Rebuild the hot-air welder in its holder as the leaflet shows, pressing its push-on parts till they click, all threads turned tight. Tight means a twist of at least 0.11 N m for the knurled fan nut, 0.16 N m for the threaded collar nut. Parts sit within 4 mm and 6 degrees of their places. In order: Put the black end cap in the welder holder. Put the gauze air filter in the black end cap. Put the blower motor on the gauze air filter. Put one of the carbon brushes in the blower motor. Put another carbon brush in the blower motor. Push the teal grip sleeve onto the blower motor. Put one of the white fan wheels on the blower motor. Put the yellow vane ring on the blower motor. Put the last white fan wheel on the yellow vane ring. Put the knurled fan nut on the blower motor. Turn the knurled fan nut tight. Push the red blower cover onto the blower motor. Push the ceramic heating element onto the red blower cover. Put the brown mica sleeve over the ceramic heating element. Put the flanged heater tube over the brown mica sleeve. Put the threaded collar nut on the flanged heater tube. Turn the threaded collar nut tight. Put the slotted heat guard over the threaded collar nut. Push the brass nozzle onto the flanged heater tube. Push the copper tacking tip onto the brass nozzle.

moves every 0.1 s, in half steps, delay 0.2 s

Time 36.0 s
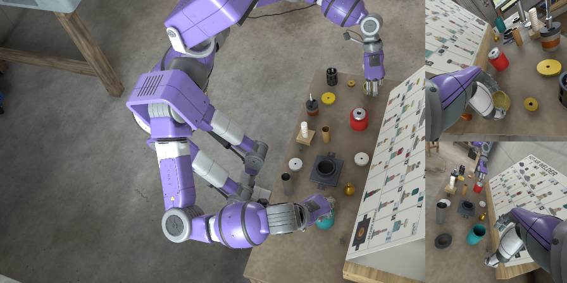C555 R493831393500600500577500563072t515503624i524590626m507590626r490540566e408803386 L552867527500600498501502600042t515484624i524428626m506427625r490459560e498793588

L473420454
L456430429e506470509
L444444409r500499498
L436460397
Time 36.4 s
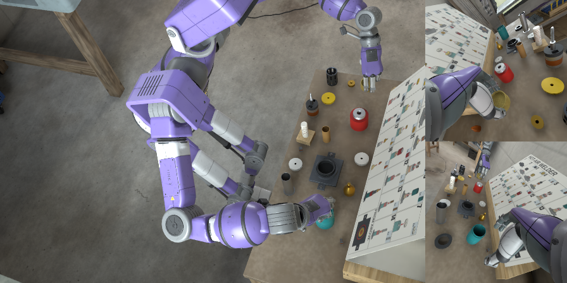C555 R493831393500600500577500563072t515503624i524590626m507590626r490540566e408803386 L546853518500600499501501600042t515484625i524428626m506427625r490458558e498786592

L433474393
L434484388
L430490386e531518444
L430496386497500501500e531520434
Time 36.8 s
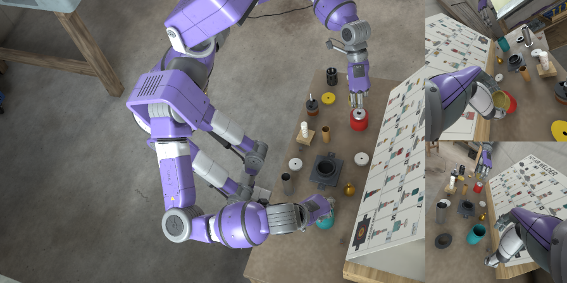C555 R493831393500600500577500563072t515503624i524590626m507590626r490540566e408803386 L532846495500600499502501600042t515484625i524428626m506427625r490458556e503788585

L433500390e527526425
L432504392e524532415
L435510394e518534409
L442518406
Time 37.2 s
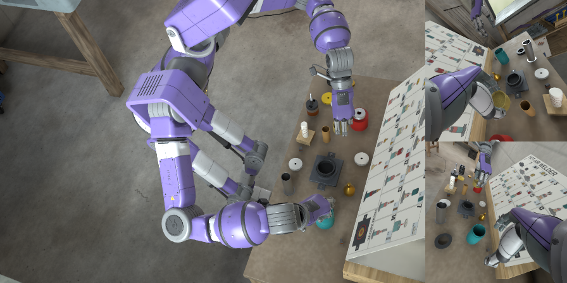C555 R493831393500600500577500563072t515503624i524590626m507590626r490540566e408803386 L517846471500600498502502600042t515484625i524428626m506427625r490458556e509793569

L451524421
L467528448
L481528471
L491522487
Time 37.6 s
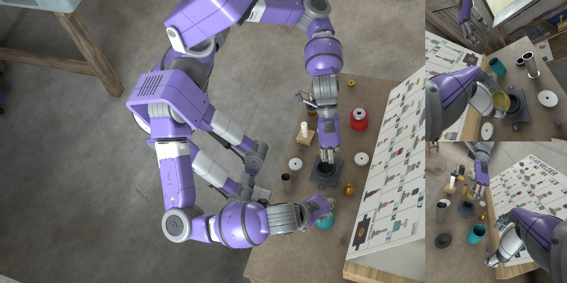C555 R493831393500600500577500563072t515503624i524590626m507590626r490540566e408803386 L507851454500600498501502600042t515484625i524428626m506427625r490458556e510800553

L498512496
L500506500
L500502500
hold
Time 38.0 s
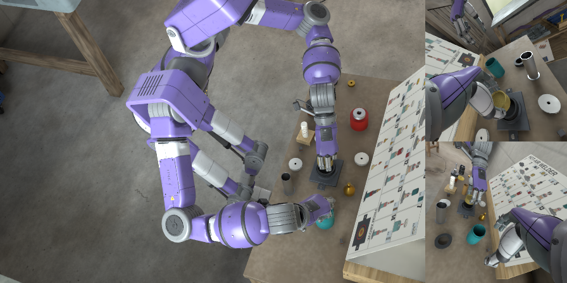C555 R493831393500600500577500563072t515503624i524590626m507590626r490540566e408803386 L505854452500600498502502600042t515484625i524428626m506427625r490458556e509802551

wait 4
L500516500501500498500
L500530500
L500532500
L502524501
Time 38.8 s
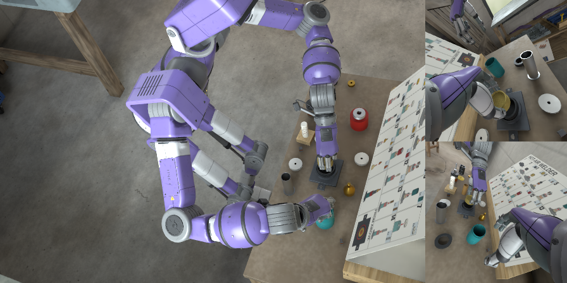C555 R493831393500600500577500563072t515503624i524590626m507590626r490540566e408803386 L505857452500600498502502600042t515484625i524428626m506427625r490458556e508804551

L500518500
L500514500
L500508500
hold
